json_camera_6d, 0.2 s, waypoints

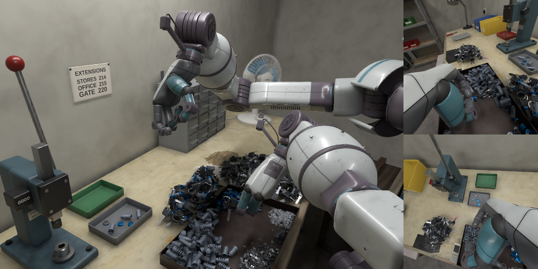R -55 -13 614, 23 86 -45, -65 48 59, 24, tips 24 27 134, 25 89 135, 9 54 93. L 115 199 717, -28 80 53, 48 -36 80, 0, tips 26 -46 133, 28 -71 135, 9 -56 78. Camera 1290, 3 -93 -38
{"right": {"position": [-0.055, -0.013, 0.614], "rotation": [-0.729, -0.156, -0.667, -0.646, 0.480, 0.594], "gripper": 0.024, "thumb": [0.024, 0.027, 0.134], "index": [0.025, 0.089, 0.135], "middle": [0.009, 0.054, 0.093]}, "left": {"position": [0.115, 0.199, 0.717], "rotation": [-0.831, -0.478, 0.286, 0.481, -0.356, 0.801], "gripper": 0.000, "thumb": [0.026, -0.046, 0.133], "index": [0.028, -0.071, 0.135], "middle": [0.009, -0.056, 0.078]}}

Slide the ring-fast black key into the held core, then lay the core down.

{"right": {"position": [-0.055, -0.014, 0.614], "rotation": [-0.729, -0.157, -0.666, -0.646, 0.480, 0.594], "gripper": 0.024, "thumb": [0.024, 0.026, 0.134], "index": [0.025, 0.089, 0.135], "middle": [0.009, 0.054, 0.092]}, "left": {"position": [0.128, 0.228, 0.728], "rotation": [-0.833, -0.442, 0.333, 0.500, -0.343, 0.795], "gripper": 0.000, "thumb": [0.026, -0.055, 0.129], "index": [0.029, -0.063, 0.131], "middle": [0.009, -0.056, 0.078]}}
